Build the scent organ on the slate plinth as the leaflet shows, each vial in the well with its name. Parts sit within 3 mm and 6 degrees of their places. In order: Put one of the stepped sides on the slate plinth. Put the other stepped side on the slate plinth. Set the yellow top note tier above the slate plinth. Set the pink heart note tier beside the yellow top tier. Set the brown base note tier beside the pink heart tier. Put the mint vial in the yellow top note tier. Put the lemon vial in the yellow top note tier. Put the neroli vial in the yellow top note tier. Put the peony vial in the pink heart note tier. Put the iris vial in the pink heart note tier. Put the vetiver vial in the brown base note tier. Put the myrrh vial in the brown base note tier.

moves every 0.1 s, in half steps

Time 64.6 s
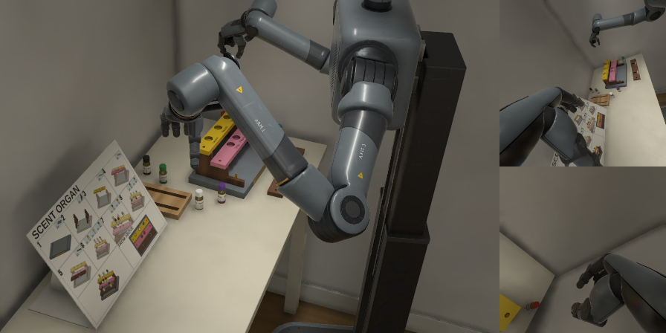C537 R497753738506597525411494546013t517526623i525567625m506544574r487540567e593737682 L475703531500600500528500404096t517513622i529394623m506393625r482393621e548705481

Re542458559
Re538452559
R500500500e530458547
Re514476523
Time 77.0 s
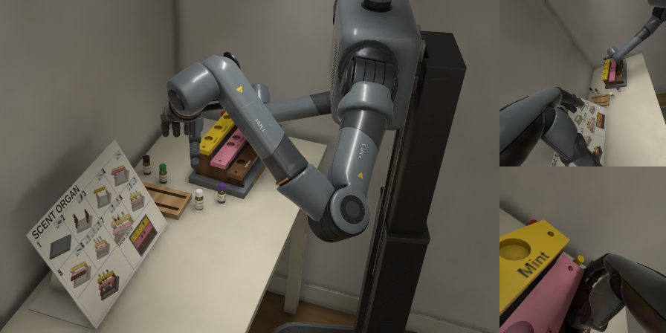C537 R523815711497600496541505591053t516513624i527583625m506583624r487542557e597740666 L475703531500600500528500404096t517513622i529394623m506393625r482393621e548705481

R500510500
R500510500
R500510500
R500506500
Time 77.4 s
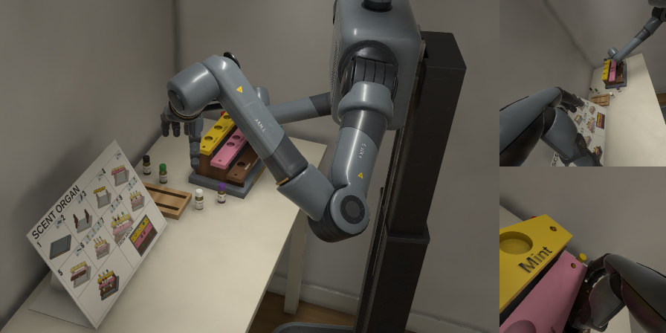C537 R523817711497600496541505591053t516513624i527583625m506583624r487542557e596740666 L475703531500600500528500404096t517513622i529394623m506393625r482393621e548705481

R500502500
hold
hold
R500500500500498500500t502517498i499491500m500492499r500501500
Rt500504500i500498500m500498500r500501500
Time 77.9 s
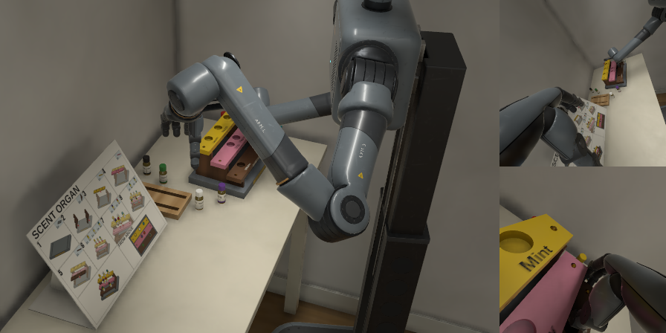C537 R523817711497600496541505591053t516513624i527583625m506583624r487542557e596740666 L475703531500600500528500404096t517513622i529394623m506393625r482393621e548705481

R500498500t500499500i500501500m500501500r500499500
R500496500t500499500i500501500m500501500r500499500
R500492500t500499500i500502500m500502500
R502484501t500498500i500502500m500502500
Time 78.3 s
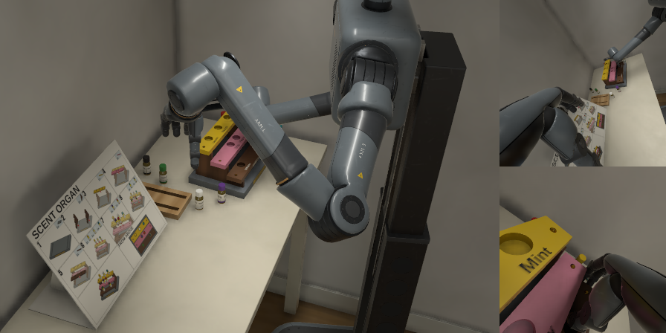C537 R523816711497600496540505591058t516511624i527585625m506585625r487542557e597740666 L475703531500600500528500404096t517513622i529394623m506393625r482393621e548705481

R503462503501502498500t500493500i501506500m500506500r500500502
R511446511501506498500t500494500i500504500m500504500r500499505e515494506
R536452539503512499500t501496500i500501500m500501500r500500506
R558466568503518497500m500499500r500499506
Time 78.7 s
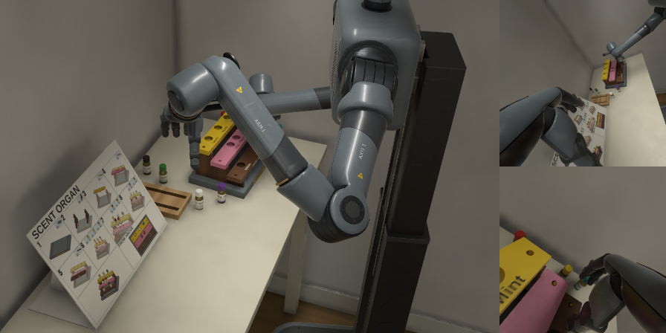C537 R528806717498600498546503589067t517505624i527588625m506589625r487541562e600739667 L475704531500600500528500404096t517513622i529394623m506393625r482393621e548705481

R564486575503518497500r500499505
R555502565503516497500
R538512544503512497500t500501500r500500502
R519516521503506499500
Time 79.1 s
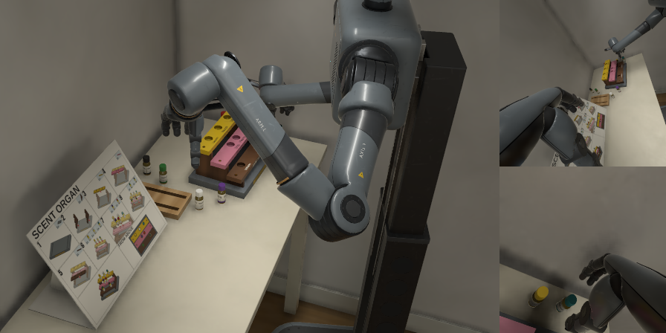C537 R538806729499600500555501583066t517505624i527588625m506588625r487540566e603737669 L476703531500600500528500404096t517513622i529394623m506393625r482393621e548705481

R506510507r500500501
R502502501
R500500500
hold
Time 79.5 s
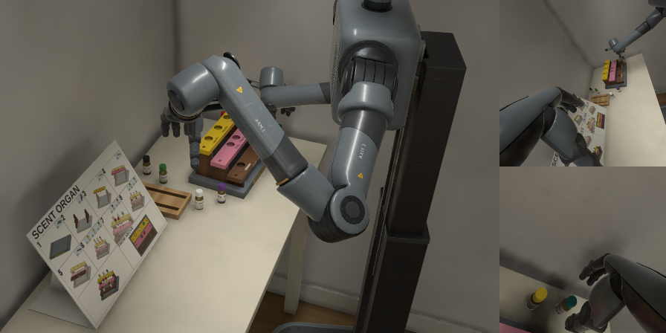C537 R539807729499600500556500583066t517506624i527588625m506588625r487540567e604737669 L475703531500600500528500404096t517513622i529394623m506393625r482393621e548705481

R500502500
R500508500
R500518500e495500507
R500530500e490502509
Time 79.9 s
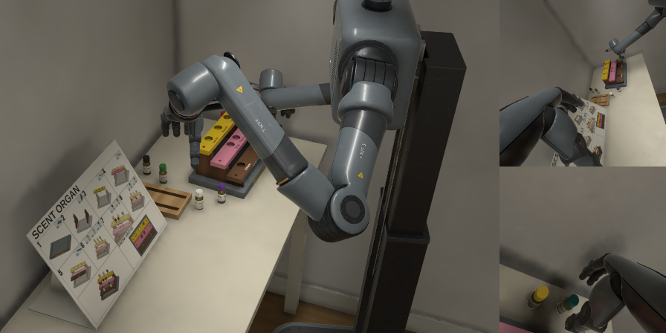C537 R539810729499600500556500583066t517506624i527588625m506588625r487540567e603737669 L475703531500600500528500404096t517513622i529394623m506393625r482393621e548705481

R499538502501500498500e487504505
R500534500
R500524500
R500512500
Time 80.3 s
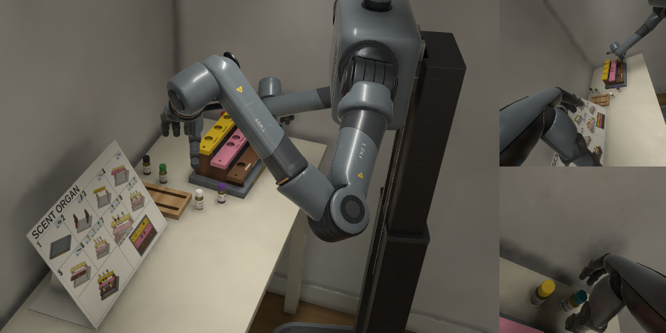C537 R539817729500600500556500583066t517506624i527588625m506588625r487540567e601738670 L475703531500600500528500404096t517513622i529394623m506393625r482393621e548705481

hold
hold
hold
Rt500504500i500496500m500495500
hold
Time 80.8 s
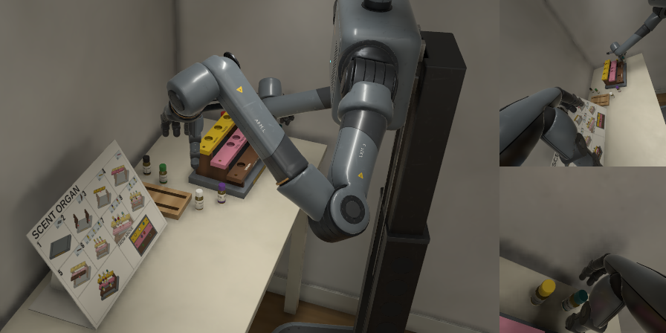C537 R539817729500600500556500583062t517507624i527586625m506586625r487540567e600738670 L475703531500600500528500404096t517513622i529394623m506393625r482393621e548705481

Rt500504500i500496500m500495500
Rt500504500i500496500m500495500
Rt500504500i500495500m500495500
Rm500495500
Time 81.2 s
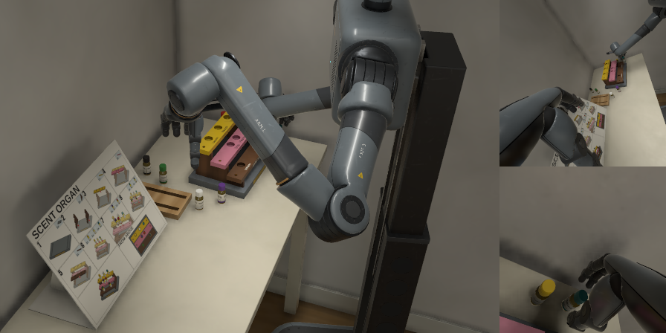C537 R539817729500600500556500583052t517512624i527581625m506580625r487540567e600738670 L475703531500600500528500404096t517513622i529394623m506393625r482393621e548705481

Rt500504500i500495500m500495500
Rt500504500i500495500m500495500
Rt500504500i499495500m500495500
Rt500504500i499494500m500495500
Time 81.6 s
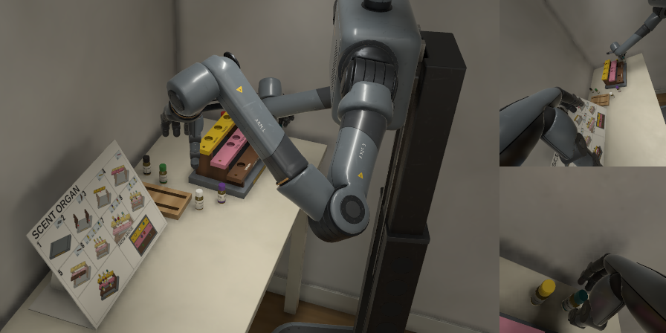C537 R539817729500600500556500583042t517516624i526575625m506574625r487540567e600738670 L475703531500600500528500404096t517513622i529394623m506393625r482393621e548705481

Rt500504500i499494500m500495500
Rt500504500i499494500m500495500
Rt500505500i499494500m500495500
Rt500505500i499494500m500495500
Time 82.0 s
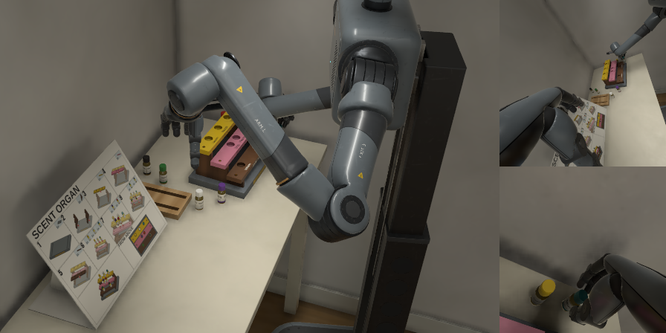C537 R539817729500600500556500583030t517521624i525567625m506568625r487540567e600738670 L475703531500600500528500404096t517513622i529394623m506393625r482393621e548705481

Rt500505500i499494500m500495500
Rt499505500i499494500m500495500
Rt499505500i499494500m500495500
Rt500506500i499494500m500495500
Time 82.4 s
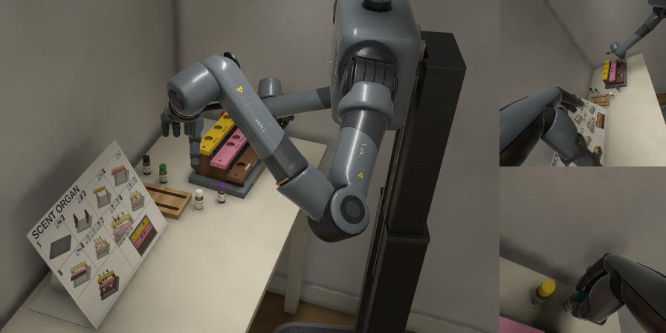C537 R539817729500600500556500583018t517527624i525560625m506561625r487540567e600738670 L475703531500600500528500404096t517513622i529394623m506393625r482393621e548705481

Rt500506500i499493500m500495500
Rt500501500i500498500m500494500
Rt501506499i500496499m500498499
Rt501512496i500494497m500496497r500500498
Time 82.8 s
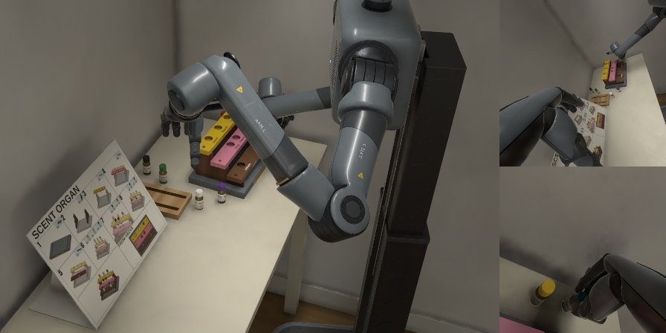C537 R539817729500600500556500583015t517527624i524558625m506559625r487540567e600738670 L475703531500600500528500404096t517513622i529394623m506393625r482393621e548705481

Rt502517495i499493497m500495497r500500497
Rt501513496i500494497m500496497
R500494500m500495498r500500497
R500484500i499493498r500500497
